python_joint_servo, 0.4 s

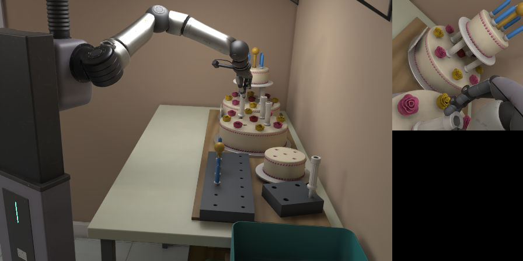R joints 120 -3 -61 86 97 -65 -94, 536 -391 188, 1 -1 -100, 99 15 1, 9, tips -1 29 101, 20 45 102, 10 56 104, -8 36 47. Torso joints 774. Base. Camera -800 -1043 547, 80 51 -32, 54 -84 3
arm.servo_j([2.092, -0.053, -1.061, 1.508, 1.685, -1.137, -1.641])
arm.gripper.move(0.009)
arm.move_thumb(-0.001, 0.029, 0.101)
arm.move_index(0.020, 0.045, 0.102)
arm.move_middle(0.010, 0.056, 0.104)
arm.move_ring(-0.008, 0.036, 0.047)
torso.move(0.774)
base.move(0.000, 0.000, 0.000)

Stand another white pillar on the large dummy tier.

arm.servo_j([2.075, -0.043, -1.060, 1.491, 1.682, -1.138, -1.632])
arm.gripper.move(0.001)
arm.move_thumb(0.017, 0.064, 0.083)
arm.move_index(0.018, 0.035, 0.098)
arm.move_middle(0.005, 0.036, 0.095)
arm.move_ring(-0.008, 0.035, 0.047)
